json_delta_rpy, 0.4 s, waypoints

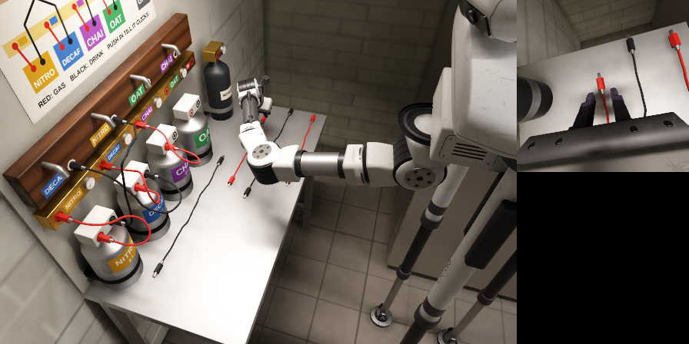R 756 -436 68, 1 -54 -84, -100 1 -1, 28. Base. Camera 356 671 987, 25 -64 -73, -95 -32 -4

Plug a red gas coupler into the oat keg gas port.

{"arm": {"position": {"x": 5.0, "y": -25.9, "z": -49.2}}, "base": {"forward": 0.1, "left": 0.0, "turn_left": 0.0}}
